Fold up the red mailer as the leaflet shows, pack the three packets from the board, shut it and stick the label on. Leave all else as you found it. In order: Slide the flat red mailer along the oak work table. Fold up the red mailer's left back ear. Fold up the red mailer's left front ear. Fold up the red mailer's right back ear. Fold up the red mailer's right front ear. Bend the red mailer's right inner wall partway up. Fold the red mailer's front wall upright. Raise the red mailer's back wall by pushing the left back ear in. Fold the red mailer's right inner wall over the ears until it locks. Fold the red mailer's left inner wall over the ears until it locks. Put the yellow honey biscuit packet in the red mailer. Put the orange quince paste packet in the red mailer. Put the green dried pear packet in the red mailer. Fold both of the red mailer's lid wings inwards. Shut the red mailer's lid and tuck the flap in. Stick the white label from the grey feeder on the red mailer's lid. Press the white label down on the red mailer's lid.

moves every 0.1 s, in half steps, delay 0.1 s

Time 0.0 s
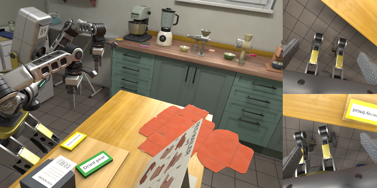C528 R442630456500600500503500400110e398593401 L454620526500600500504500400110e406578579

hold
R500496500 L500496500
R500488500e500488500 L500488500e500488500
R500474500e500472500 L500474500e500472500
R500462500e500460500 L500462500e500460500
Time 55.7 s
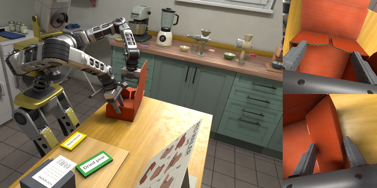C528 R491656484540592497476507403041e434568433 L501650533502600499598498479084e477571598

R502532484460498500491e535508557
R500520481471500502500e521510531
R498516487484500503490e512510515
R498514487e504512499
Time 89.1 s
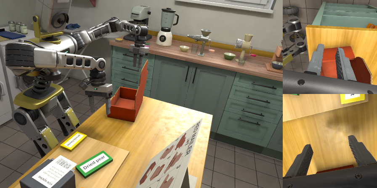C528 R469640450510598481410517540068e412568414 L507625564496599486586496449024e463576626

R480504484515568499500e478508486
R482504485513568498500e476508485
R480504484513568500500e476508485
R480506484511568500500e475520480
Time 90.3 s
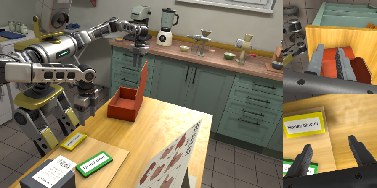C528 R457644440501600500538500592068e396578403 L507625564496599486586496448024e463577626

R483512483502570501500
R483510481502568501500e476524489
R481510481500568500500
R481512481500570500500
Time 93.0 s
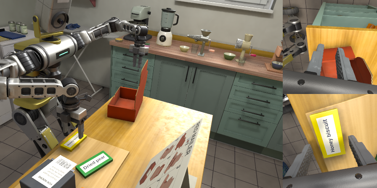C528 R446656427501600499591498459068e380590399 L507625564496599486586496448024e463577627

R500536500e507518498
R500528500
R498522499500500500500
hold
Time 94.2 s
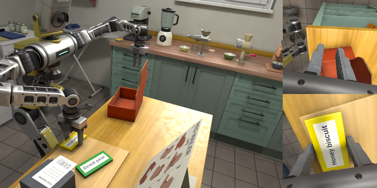C528 R446665428501600499591499460059e382593398 L507625564496599486586496448024e463576627

hold
R500500500500500500497
hold
R500502500
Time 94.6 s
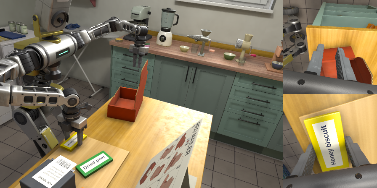C528 R446665427501600500591499460054e381593398 L507625564496599486586496448024e463576627

R500502500500500500497
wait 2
R500486500
R500466500500498500500
R501438503498492499500
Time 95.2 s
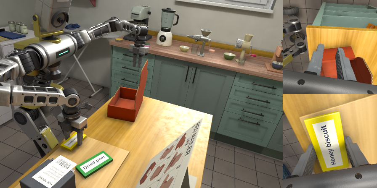C528 R446664428501600500591499460053e381593398 L507625564496599487586496448024e463576627

R502422505500484500500
R507432509500464500500
R514454514500444500500e518478504
R517472517497434501500
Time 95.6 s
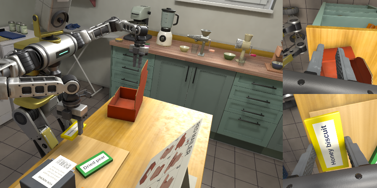C528 R446650429502600500596498473053e380591398 L507625564496599486586496448024e463576627

R515480516497432501500
R515486518500432500500
R515490518500432500500
R517492517500434500500
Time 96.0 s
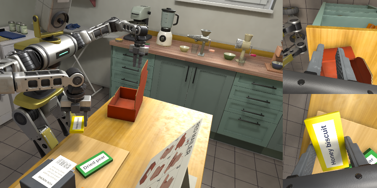C528 R450645432501600499597499523053e385587399 L507625564496599486586496448024e463576627

R517492517500434500500 L500500500
R515494516500432500500e521488506
R515494518498432499500e521488506
R517492519498432499500e523490506
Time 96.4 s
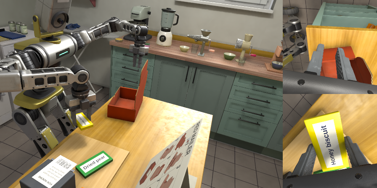C528 R453644436501600500575499567053e390586400 L507625564496599487586496448024e463576627

R515494516498432499500e523488508
R515494516500432500500e523490508
R515494516499434502500
R515494516499434502500
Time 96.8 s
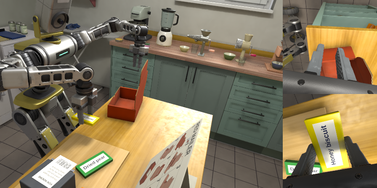C528 R457642440502600499533500594053e395583402 L507625564496599487586496448024e463577627

R515496516498432499500
R517496517498432499500
R517496519500432500500
R515494518500432500500
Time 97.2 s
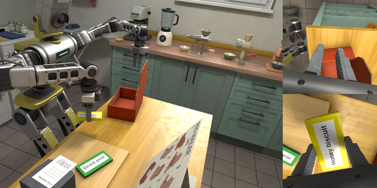C528 R460641443501600499483501599053e400583403 L507625564497599487586496448024e463577627

R515496516500432500500
R515498516500434500500e522492510
R517498517500434500500
R517498517498432499500
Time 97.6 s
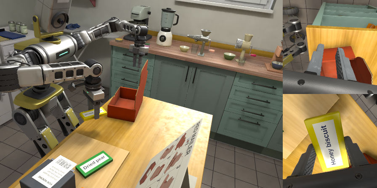C528 R464640447501600500438501578053e405582405 L507625564496599487586496448024e463576627

R515498516498432499500
R515498516500432500500
R515498518500432500500
R515500516498432499500
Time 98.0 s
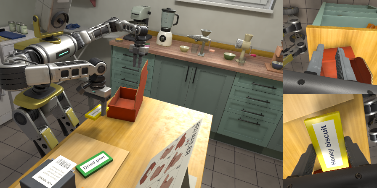C528 R467640451502600500408502538053e409582407 L507625564496599487586496448024e463576627

R515500516498432499500e521498512
R517500517499434502500e519494511
R517500519499434502500
R515500518500432500500
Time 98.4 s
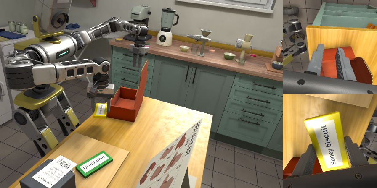C528 R471640454501600499401501489053e414582409 L507625564496599487586496448024e463576627

R515500518498432499500
R517500519498432499500
R518500521500432500500
R519502524500432500500
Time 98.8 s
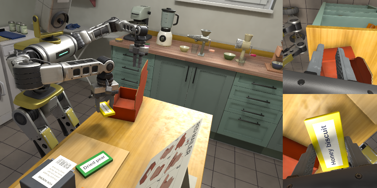C528 R474640458501600499418501442053e419583412 L507625564496599487586496448024e463576627

R520502528500432500500e529500521
R523502536498434499500e533494527
R528502546498438499500
R533504567500452500500
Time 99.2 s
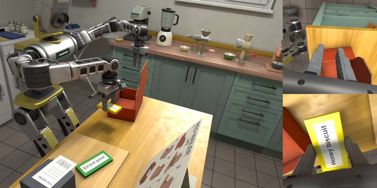C528 R478640464502600500456500410053e425583416 L507625564496599487586496448024e463576627

R538506588500472500500
R541506604500488500500
R544506614
R545508616
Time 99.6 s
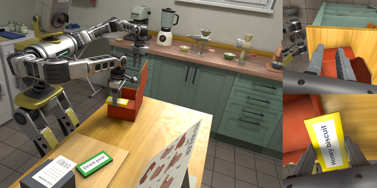C528 R487641482501600499479500402053e437584429 L507625564496599487586496448024e463576627

R545508616
R543508611e542504609
R538508601
R529504572
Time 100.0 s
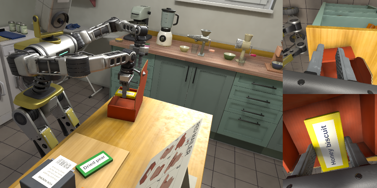C528 R496643507501600499480500402053e449586452 L507625564496599487586496448024e463576627

R518502545
R510500519
R504500506
hold
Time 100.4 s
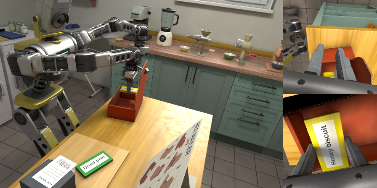C528 R500644518501600499480500402053e452587464 L507625564496599487586496448024e463576627

hold
R503508499
R504520499
R506540500500498500500
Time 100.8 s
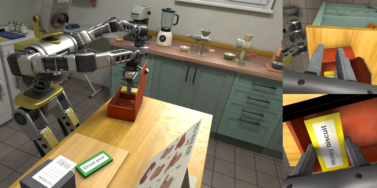C528 R501645518502600500479500402053e452587465 L507625564496599486586496448024e463576627

R504558499
R503566499
R503566499
R500554500
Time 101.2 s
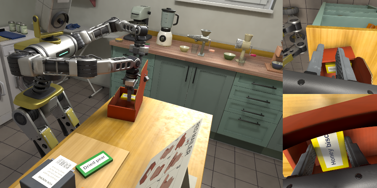C528 R502658518501600500480500402053e453593465 L507625564496599486586496448024e463577627

R500540500
R500526500
R500518500500500500512
R500510500
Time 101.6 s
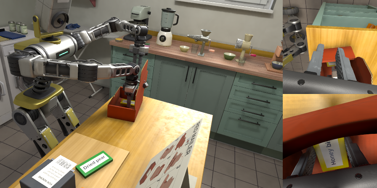C528 R502666518501600500480500402053e453598466 L507625564496599486586496448024e463576627

hold
hold
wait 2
R500484500
R500462500
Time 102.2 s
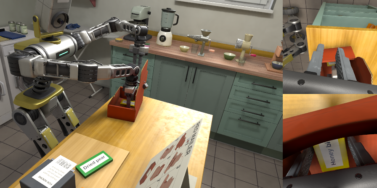C528 R502666518501600499480500402065e453599466 L507625564496599486586496448024e463577627

R500428500
R497406497
R489406473
R477424441
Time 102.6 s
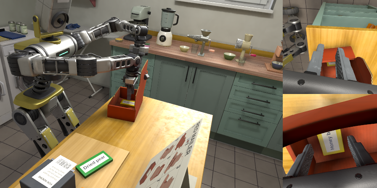C528 R501650517502600500480500402065e453592465 L507625564496599486586496448024e463576627

R467454407
R461480390
R457494383e454486392
R457496383
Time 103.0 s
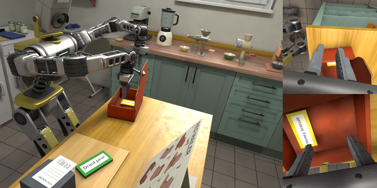C528 R494641497502600500480500402065e447585446 L507625564496599486586496448024e463577627

R458496381
R459498379499502502500
R463496378497514501500
R469496378496526499500
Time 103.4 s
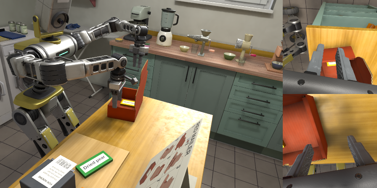C528 R485640471502600500478500402065e434584424 L507625564496599486586496448024e463577627

R479498375494540498500e431498443
R484498373492552497500e434498453
R489498373491560497500e441502462
R489498373491560495500e446504468
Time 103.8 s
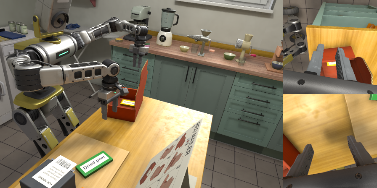C528 R480640445503600495448497414065e419584411 L507625564496599486586496448024e463576627

R489498373491560495500e450504473
R487498372491560495500e458502481
R486500374491560497500e467508484
R486500374491560495500e471506487
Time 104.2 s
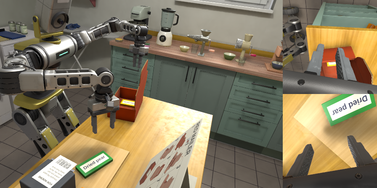C528 R478639417503599487416495446065e408585405 L507625564496599486586496448024e463577627

R488502374491560495500
R487500372491560495500
R486500374491560495500
R485502376491560495500
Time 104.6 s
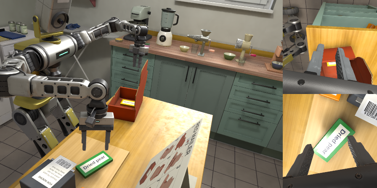C528 R475639389499598481401497489065e403587403 L507625564496599486586496448024e463577627

R488502381491556495500
R490502392493550495500
R493502419494538498500
R497500450494524498500
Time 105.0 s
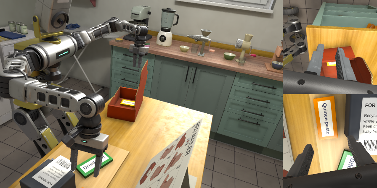C528 R471640365494597478404500529065e407588405 L507625564497599486586496448024e463577627

R500500477496510499500
hold
R502500501500500500500
hold
hold
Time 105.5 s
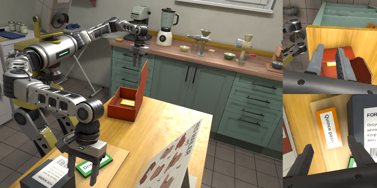C528 R471640360492597477407501536065e411589406 L507625564496599486586496448024e463577627

R499510497
R496524494
R496542494
R499556497
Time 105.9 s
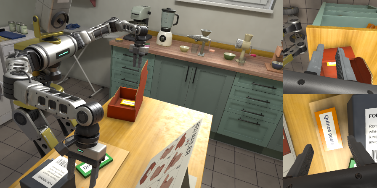C528 R471643360492597477407501536065e411590406 L507625564496599486586496448024e463577627

R501564498
R502564501
R502554501
R502566501
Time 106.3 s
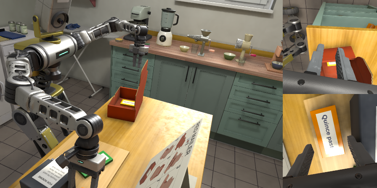C528 R471652359492597477407501536064e412595406 L506625564497599486586496448024e463576627

R502578501
R504508495502500501500
R505508493
hold
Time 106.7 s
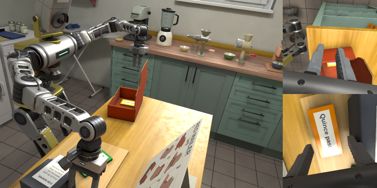C528 R471653360488597481406495535065e417596408 L507626564496599487586496448024e463577627

hold
hold
R503500499499500497497
R501498498499498497496
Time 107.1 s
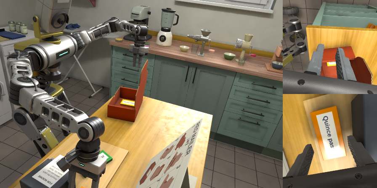C528 R471654359490597479407499536065e414596407 L507625564496599486586496448024e463577627

R499496496497498497500
R501500496497498497500
R501506498
R501510498
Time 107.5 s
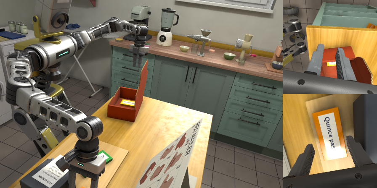C528 R471654358493597477406501534061e412595406 L507625564496599486586496448024e463577627

R501512498
R500512500
R500512500
R500510500
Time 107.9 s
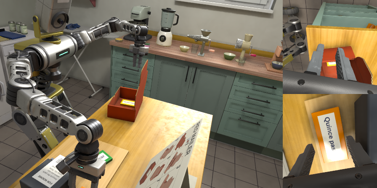C528 R471656358493597477406501534061e412596406 L507625564496599486586496448024e463577627

R502510501
R502512501
R500512500
R500512500
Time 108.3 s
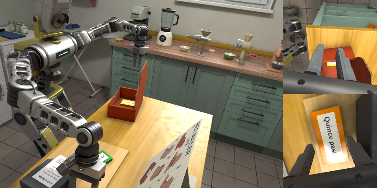C528 R471659358493597477406501534061e413597406 L507625564496599486586496448024e463577627

R500512500
R500512500
R500512500
R500512500
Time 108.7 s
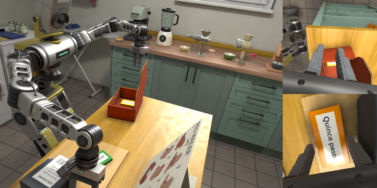C528 R471661358493597477406501534061e413598406 L507625564496599486586496448024e463577627

R500514500
R501502498
R500502500
hold
